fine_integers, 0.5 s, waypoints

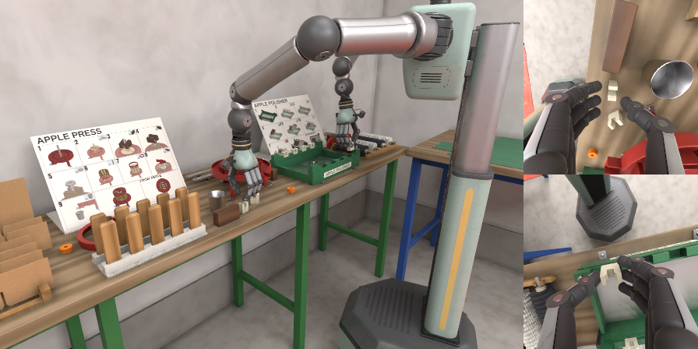R 326 -112 118, -19 7 -98, 47 88 -3, 26, tips 0 -22 144, 23 18 146, 0 22 147, -23 18 146. L 537 455 71, -1 0 -100, 98 -18 -1, 28, tips 0 23 145, 23 -22 147, 0 -22 146, -23 -22 147. Base. Camera 41 1343 499, 41 -85 -34, -90 -43 -1
32607,-11219,11815,-7208,-28442,-301,2641,0,-2212,14434,2303,1843,14613,0,2198,14696,-2303,1807,14569,53720,45490,7060,-24109,-20052,99,2767,0,2344,14520,2303,-2167,14666,0,-2193,14631,-2303,-2206,14668,0,0,0

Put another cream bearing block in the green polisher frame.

32590,-11439,11701,-7203,-28440,-321,1170,0,-1826,14373,2303,1914,14587,0,1574,14539,-2303,1871,14564,53739,45173,7125,-24110,-20054,98,2739,0,2306,14507,2303,-2133,14642,0,-2116,14620,-2303,-2149,14661,-2,4,-3
